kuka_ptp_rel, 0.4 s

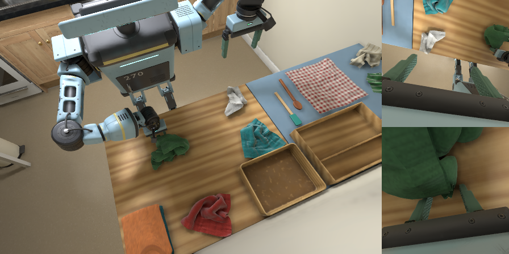R joints 107 19 -112 118 73 -72 103, 340 -46 816, 0 0 -100, -1 -100 0, 56. L joints 22 133 28 106 138 -97 31, 357 349 1257, 0 0 -100, 0 -100 0, 110. Torso joints 436. Base. Camera 814 3 1704, -45 13 -88, 37 93 -5

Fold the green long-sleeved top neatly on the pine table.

R: PTP_REL {A1 -0.26, A2 -0.08, A3 -0.16, A4 -0.21, A5 -0.29, A6 0.13, A7 -0.01}
